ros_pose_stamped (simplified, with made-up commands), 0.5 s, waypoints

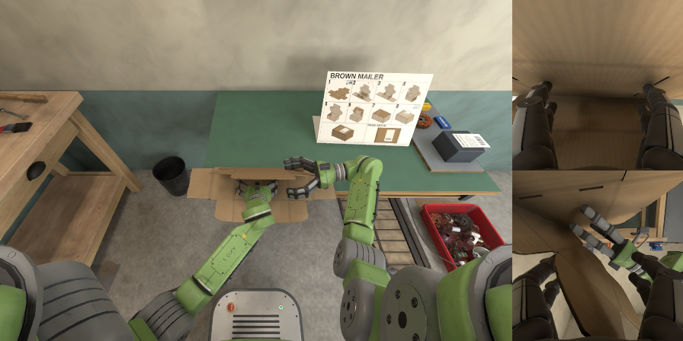R 498 -117 109, 0 97 -22, -100 0 0, 100, tips 18 -58 147, 18 58 147, -18 58 147, -18 -58 147. L 523 -5 29, 80 0 -60, -1 100 0, 126, tips 18 74 146, 18 -75 147, -18 -74 147, -18 74 147. Base. Head 0 54. Camera 103 -1 706, 58 0 -81, 0 -100 0
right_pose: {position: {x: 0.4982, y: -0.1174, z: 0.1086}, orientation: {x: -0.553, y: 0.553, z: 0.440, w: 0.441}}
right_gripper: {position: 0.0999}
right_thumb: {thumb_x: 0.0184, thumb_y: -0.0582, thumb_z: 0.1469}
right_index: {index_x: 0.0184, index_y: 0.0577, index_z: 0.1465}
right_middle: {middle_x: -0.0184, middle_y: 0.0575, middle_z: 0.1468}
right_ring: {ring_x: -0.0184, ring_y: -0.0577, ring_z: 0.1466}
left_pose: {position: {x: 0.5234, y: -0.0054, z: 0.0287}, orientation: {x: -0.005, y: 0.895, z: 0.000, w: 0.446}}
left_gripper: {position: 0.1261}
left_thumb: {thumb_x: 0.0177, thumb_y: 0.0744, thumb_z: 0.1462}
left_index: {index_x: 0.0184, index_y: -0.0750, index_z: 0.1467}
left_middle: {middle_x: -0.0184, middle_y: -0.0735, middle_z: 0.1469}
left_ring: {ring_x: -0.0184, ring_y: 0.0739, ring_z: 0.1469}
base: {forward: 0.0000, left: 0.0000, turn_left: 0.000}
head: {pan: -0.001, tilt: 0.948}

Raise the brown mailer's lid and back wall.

right_pose: {position: {x: 0.4860, y: -0.1174, z: 0.0877}, orientation: {x: -0.581, y: 0.529, z: 0.417, w: 0.456}}
right_gripper: {position: 0.0983}
right_thumb: {thumb_x: 0.0193, thumb_y: -0.0558, thumb_z: 0.1469}
right_index: {index_x: 0.0184, index_y: 0.0583, index_z: 0.1462}
right_middle: {middle_x: -0.0184, middle_y: 0.0585, middle_z: 0.1462}
right_ring: {ring_x: -0.0184, ring_y: -0.0585, ring_z: 0.1463}
left_pose: {position: {x: 0.5198, y: -0.0051, z: 0.0249}, orientation: {x: -0.004, y: 0.866, z: 0.002, w: 0.499}}
left_gripper: {position: 0.1181}
left_thumb: {thumb_x: 0.0191, thumb_y: 0.0719, thumb_z: 0.1471}
left_index: {index_x: 0.0184, index_y: -0.0695, index_z: 0.1479}
left_middle: {middle_x: -0.0184, middle_y: -0.0729, middle_z: 0.1471}
left_ring: {ring_x: -0.0184, ring_y: 0.0738, ring_z: 0.1470}
base: {forward: 0.0002, left: 0.0005, turn_left: 0.000}
